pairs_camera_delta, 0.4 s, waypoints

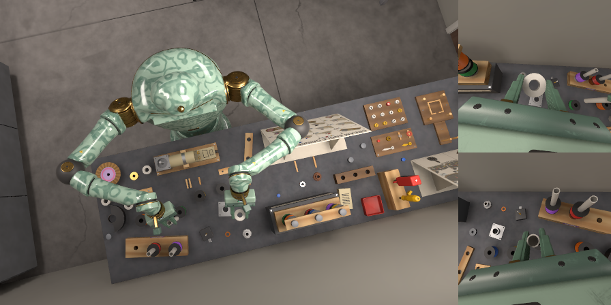R -243 298 1144, 27 57 78, -87 49 -6, 19. L 42 246 1067, 3 80 60, -100 4 0, 43. Base. Camera 1405, 1 -12 -99

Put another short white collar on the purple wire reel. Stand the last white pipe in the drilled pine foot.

R: position x=+4 y=+0 z=+0 rotation rx=+0.0 ry=-0.3 rz=+0.1 grip=-19 | L: position x=+4 y=+0 z=+1 rotation rx=+0.0 ry=-0.2 rz=+0.1 grip=-10 | base forward=+4 left=-27 turn_left=-4.6
